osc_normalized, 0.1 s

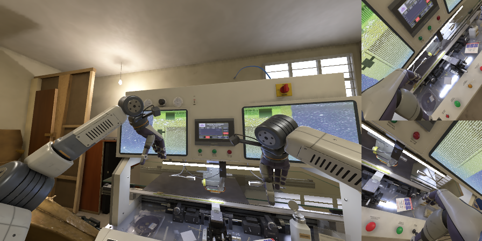R 623 19 186, 0 0 -100, 100 0 0, 96, tips 15 -12 123, 21 106 124, 4 106 125, -13 107 122, -28 104 102. L 485 395 273, 0 0 -100, -100 0 0, 96, tips 15 12 123, 21 -106 124, 4 -106 125, -13 -107 122, -28 -104 102. Base. Camera 122 48 376, 85 52 10, 52 -85 0

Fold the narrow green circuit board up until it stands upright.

[0.000, 0.000, 0.000, 0.000, 0.000, 0.000, -1.00, 0.000, 0.000, 0.000, 0.000, 0.000, 0.000, 0.000, 0.000, 0.000, 0.000, 0.000, 0.000, 0.000, 0.000, 0.000, 0.000, 0.000, 0.000, 0.000, 0.000, 0.000, -1.00, 0.000, 0.000, 0.000, 0.000, 0.000, 0.000, 0.000, 0.000, 0.000, 0.000, 0.000, 0.000, 0.000, 0.000, 0.000, -0.001, -0.004, 0.000]
